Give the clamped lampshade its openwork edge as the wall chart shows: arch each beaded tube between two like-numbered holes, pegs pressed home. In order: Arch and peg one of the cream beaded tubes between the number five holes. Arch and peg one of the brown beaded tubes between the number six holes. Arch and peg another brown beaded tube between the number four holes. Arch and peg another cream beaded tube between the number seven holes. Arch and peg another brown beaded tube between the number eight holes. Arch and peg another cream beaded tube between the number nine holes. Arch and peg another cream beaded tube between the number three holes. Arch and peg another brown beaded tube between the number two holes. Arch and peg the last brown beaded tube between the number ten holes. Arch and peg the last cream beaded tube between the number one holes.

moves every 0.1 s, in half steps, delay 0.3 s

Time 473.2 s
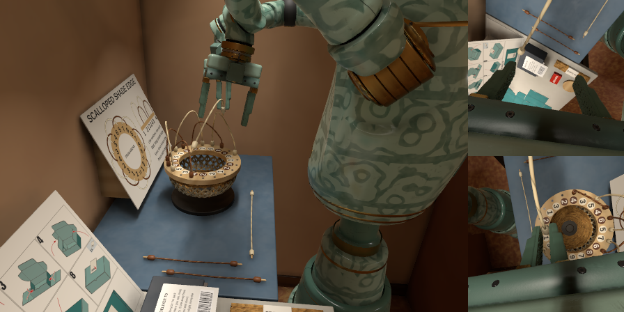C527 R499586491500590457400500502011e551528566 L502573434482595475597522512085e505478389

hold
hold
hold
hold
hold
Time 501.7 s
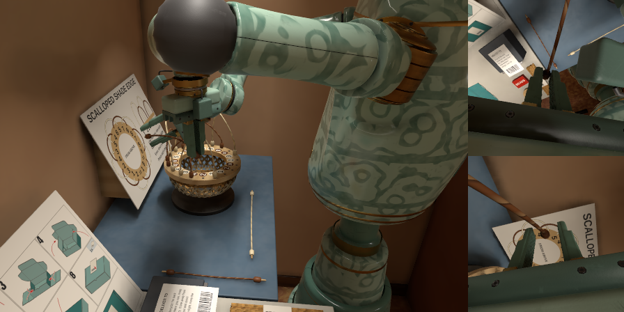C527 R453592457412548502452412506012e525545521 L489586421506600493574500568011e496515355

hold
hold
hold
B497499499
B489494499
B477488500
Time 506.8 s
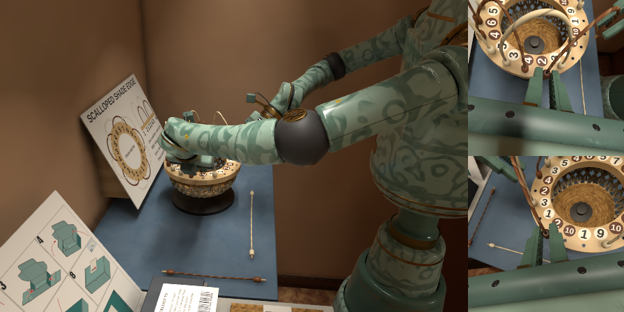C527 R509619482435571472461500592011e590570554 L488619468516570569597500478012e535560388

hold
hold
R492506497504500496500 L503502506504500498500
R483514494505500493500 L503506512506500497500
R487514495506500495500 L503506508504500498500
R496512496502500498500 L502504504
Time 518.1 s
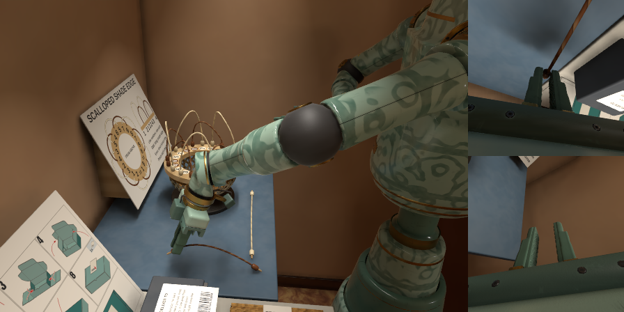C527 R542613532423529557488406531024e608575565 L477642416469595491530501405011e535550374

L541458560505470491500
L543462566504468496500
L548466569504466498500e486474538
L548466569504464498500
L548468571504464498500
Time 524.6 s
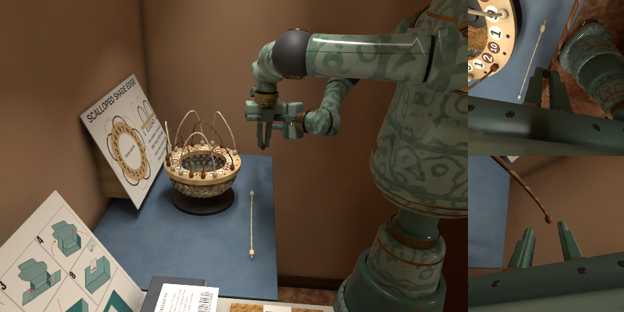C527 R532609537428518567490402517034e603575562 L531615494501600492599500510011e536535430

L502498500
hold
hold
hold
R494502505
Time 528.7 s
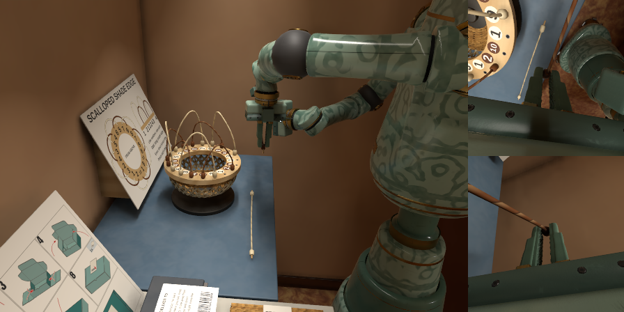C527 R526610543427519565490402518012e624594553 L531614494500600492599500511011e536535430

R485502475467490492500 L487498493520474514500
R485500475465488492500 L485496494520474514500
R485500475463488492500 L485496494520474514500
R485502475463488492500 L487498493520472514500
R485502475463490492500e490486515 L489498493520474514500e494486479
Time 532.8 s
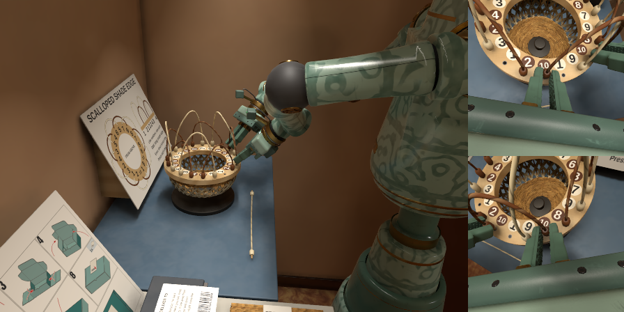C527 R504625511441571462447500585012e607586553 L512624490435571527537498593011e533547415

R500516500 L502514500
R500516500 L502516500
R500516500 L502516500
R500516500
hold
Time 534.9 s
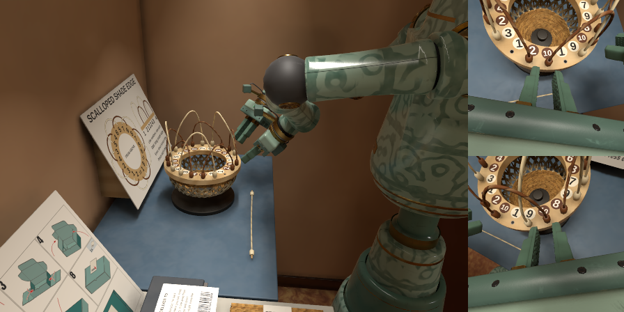C527 R512620514443576468445494583024e612584559 L519621485440576525542503591020e531542412

R532498497533492490500 L505518471472520485500
R532500495533492490500e485500492 L507518469472520485500
R532500497533492490500 L507518469472520485500
R532498497535492488500 L505518469472520485500
R530498497535494488500 L505518471472520485500
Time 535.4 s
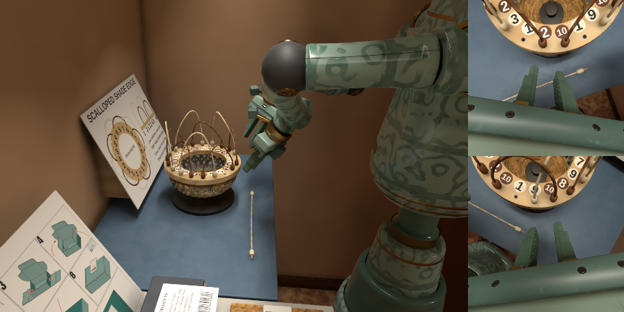C527 R521620514452587490438475574024e608582559 L520626477455588514560518578024e530536411

R530498497533494490500 L505516469472518487500
R532498497533492490500 L505516467472518487500e500510500
R532496499533492488500 L505516467472520485500e502520496
R528496497531494489500 L505518467472520485500
R522496498525496493500 L505516467472520487500
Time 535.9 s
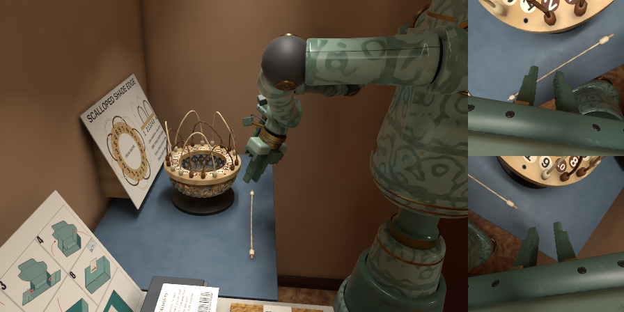C527 R529619514460590515430459559024e604582555 L521631469468595498576527559024e530536412

R516498498515496494500 L505516469472520487500
R506500499508498497500 L505514469472520485500
R502500500 L505516469472518485500
L503516468472518487500
L503514468472520487500e507530507
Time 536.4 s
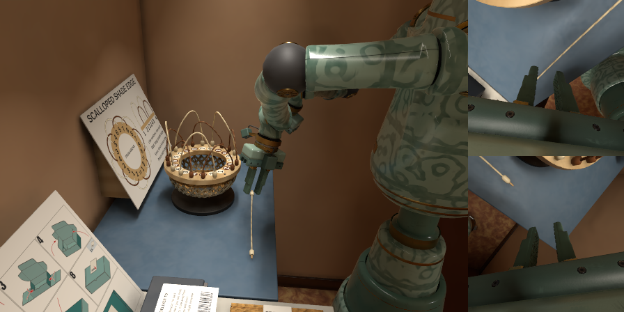C527 R534619513464588530425453547024e601582552 L522635460479595479589528536024e531539414

L505512467472520487500e507534505
L505514467472520487500
L503514468472520485500
L503512468472520485500
L503512470472520487500e513534511
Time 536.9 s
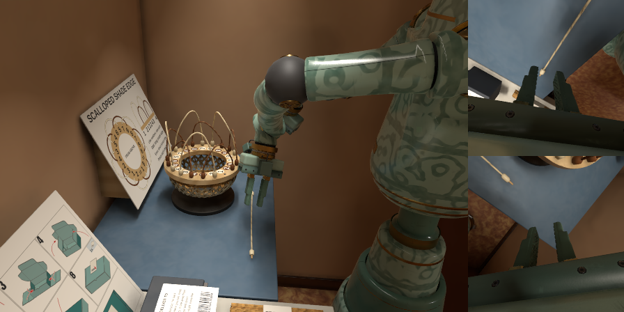C527 R534619513464588531425453547024e601583551 L523640451485590458597522512024e533546417

L503512468472520487500e513538509
L503512468472520487500e515536510
L501516468472518487500e519542508
L501524470477516488500e521546508
L501536472483514492500
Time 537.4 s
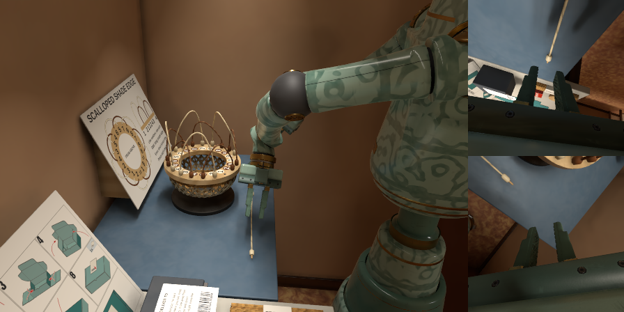C527 R534619513464588531425453547024e601583551 L524643443487578439599509489024e536554420

L498542478490508497500
L498534486
L499516494
hold
hold
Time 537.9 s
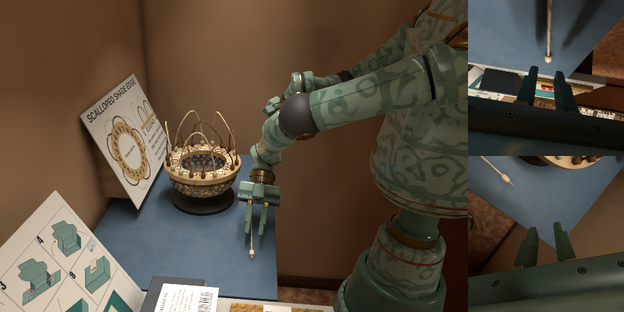C527 R534619513464588531425453547024e601583551 L523652437486570430598500480024e542565422

hold
L499504494500502500500
L498510486
L500516480e502516482
L499520476e505522475
L500520478500502500500e506520481
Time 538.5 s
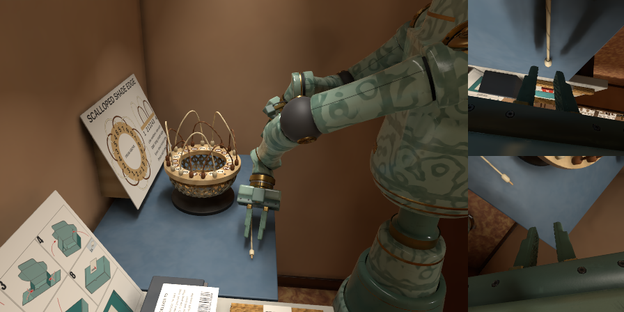C527 R534619513464588531425453547024e601583551 L523654435485570431598500479024e542565421

L498518484e507516489
R500500500 L499516494e506512497
L500510500
L502506500
hold
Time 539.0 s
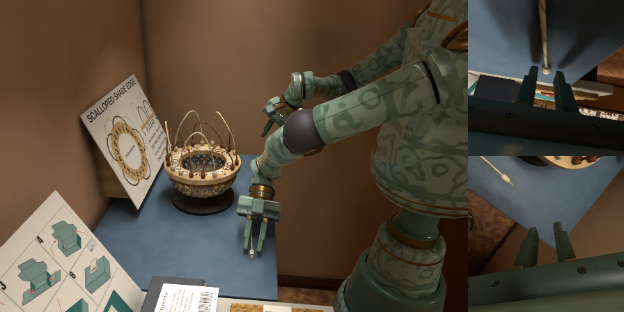C527 R534619513464588531425453547024e601583551 L522659431484570431598500478024e543570417

hold
L500498500500500500476
hold
hold
hold
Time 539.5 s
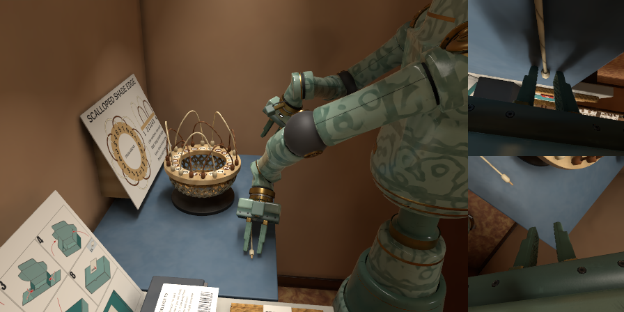C527 R534619513464588531425453547024e601583551 L522660431484570431598500478013e544571418

L502498500
L502488500504500500500
L500478502506500499500
L500466504510500497500
L502456504516498496500
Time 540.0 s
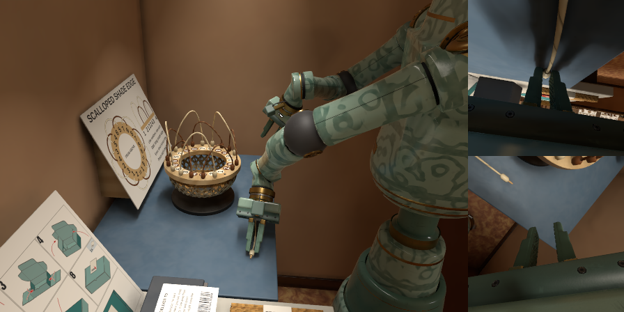C527 R534619513464588531425453547024e601583551 L523658431484571431597500478012e543570417

L503446506523498493500
L503436506527500493500
L503430508531500493500
L501430512535498490500
L498434520537498490500
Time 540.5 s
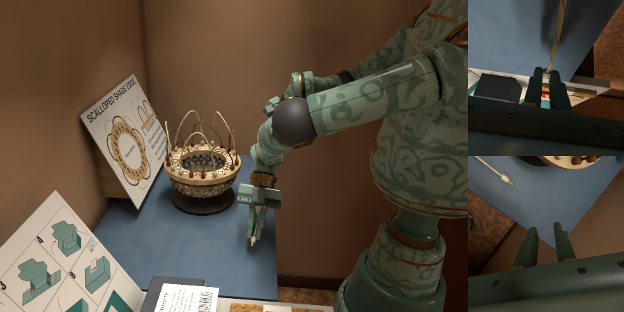C527 R534619513464588531425453547024e601583551 L523646432487582445597501478012e534558404

L495438529537498492500
L492450539535498492500
L487462550535498492500
L482474560535498492500
L481484562534498494500
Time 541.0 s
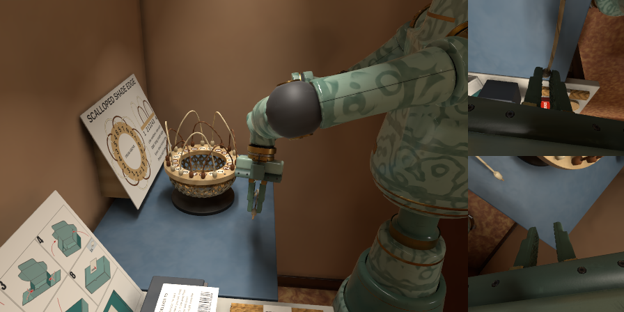C527 R534619513464588531425453547024e601583551 L522629439494597475598500479012e531547386

L481492562530498495500
R502498500500500500540 L482498556524496495500
R502498500500500500540 L485500546518498498500
R500500500500500500540 L490502533514498498500
R500500500500500500521 L494500517
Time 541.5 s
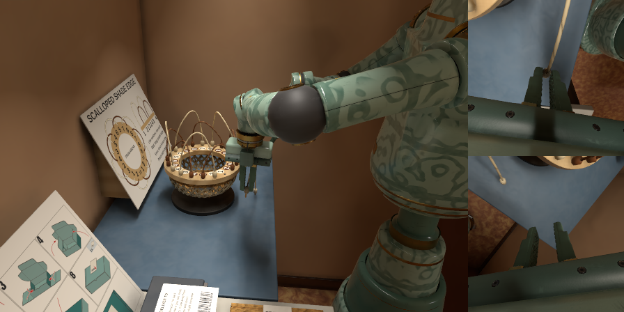C527 R534619513464588531425453547038e601583551 L517625455501600502598500482012e532549386

hold
L500500502
hold
hold
hold
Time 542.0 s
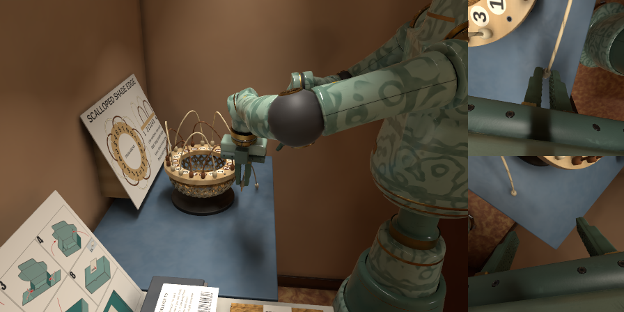C527 R534619513464588531425453547085e601583551 L515625459502600508598500483012e532551387

hold
hold
hold
hold
hold
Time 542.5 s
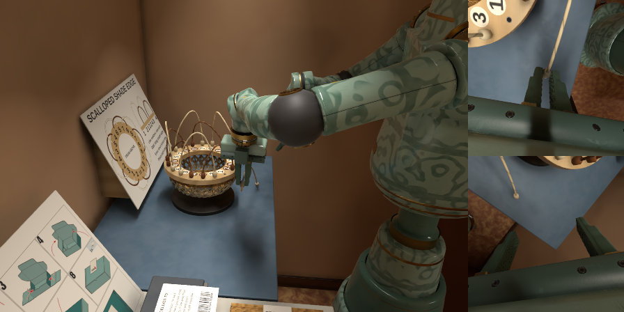C527 R534619513464588531425453547085e601583551 L515625459501600508598500482012e532551387

hold
hold
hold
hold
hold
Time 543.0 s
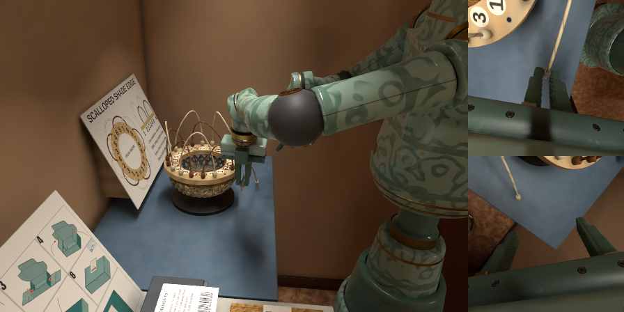C527 R534619513464588531425453547085e601583551 L515625459501600508598500482012e532551387

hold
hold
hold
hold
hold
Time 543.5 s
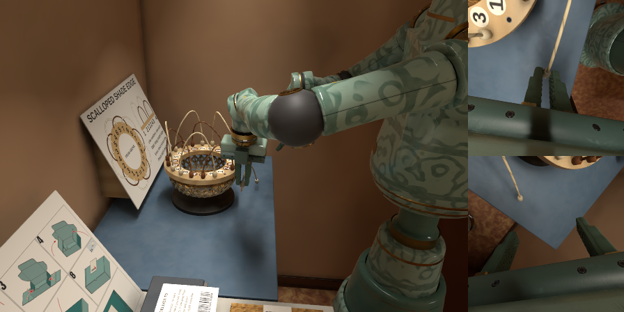C527 R534619513464588531425453547085e601583551 L515625459501600508598500482012e532551387

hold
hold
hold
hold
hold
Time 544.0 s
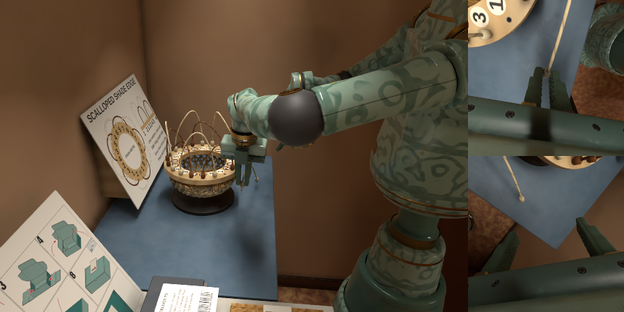C527 R534619513464588531425453547085e601583551 L515625459501600508598500482012e532551387

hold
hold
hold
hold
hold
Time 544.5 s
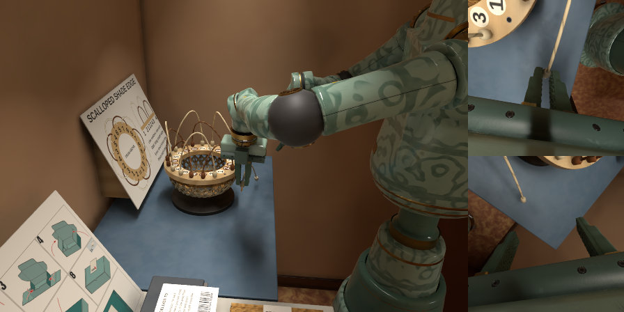C527 R534619513464588531425453547085e601583551 L515625459501600508598500482012e532551387

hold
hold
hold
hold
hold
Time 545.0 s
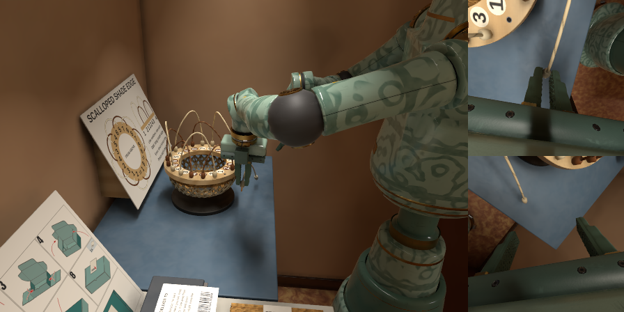C527 R534619513464588531425453547085e601583551 L515625459501600508598500482012e532551387

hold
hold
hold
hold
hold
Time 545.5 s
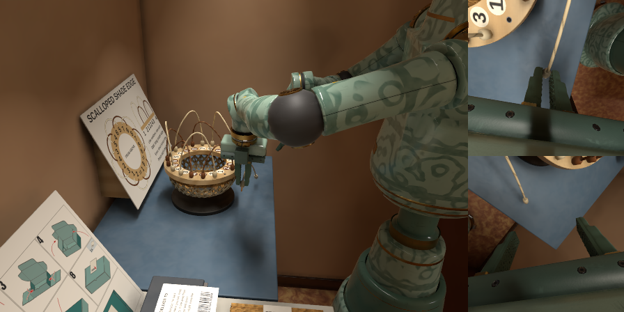C527 R534619513464588531425453547085e601583551 L515625459501600508598500482012e532551387

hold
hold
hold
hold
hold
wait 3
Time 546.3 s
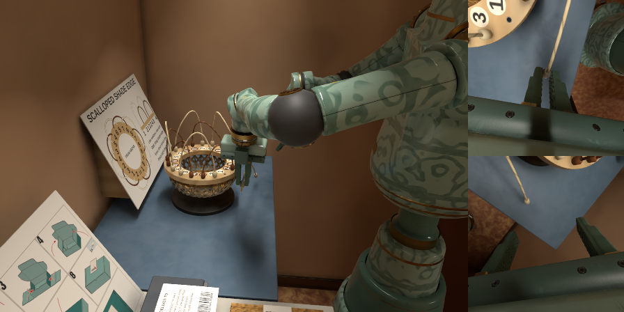C527 R534619513464588531425453547085e601583551 L515625459501600508598500482012e532551387

R498518498496502500460
R494540499490502503460
R490558499486504503460
R488572497484504504485
R488578497482504504500
R488578497482504504500
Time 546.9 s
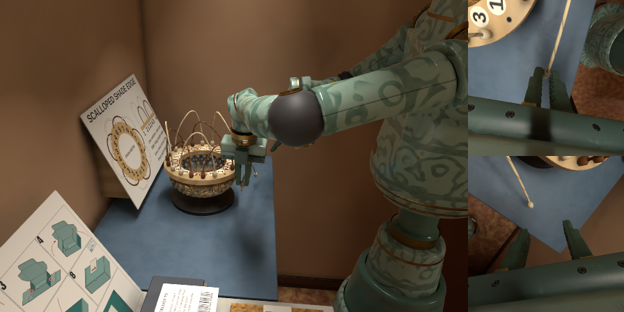C527 R532626513464589526427455552040e603584552 L515625459501600508598500482012e532551387

R490564499486504503500
R494548497488502503500
R496526498
hold
hold
